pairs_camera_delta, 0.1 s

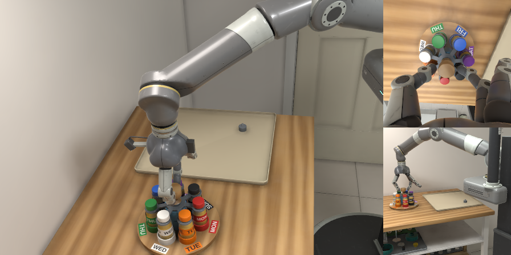R -46 153 1064, 8 82 57, 18 -58 80, 49, tips 0 -37 176, 30 119 162, 0 35 178, -30 122 160. Camera 864, -8 -82 -57

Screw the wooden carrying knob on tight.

position x=+0 y=+0 z=+0 rotation rx=+0.0 ry=+0.0 rz=+0.1 grip=-2 thumb thumb_x=+0 thumb_y=+2 thumb_z=+0 index index_x=+0 index_y=+6 index_z=-6 middle middle_x=+0 middle_y=-3 middle_z=+0 ring ring_x=+0 ring_y=+3 ring_z=-3
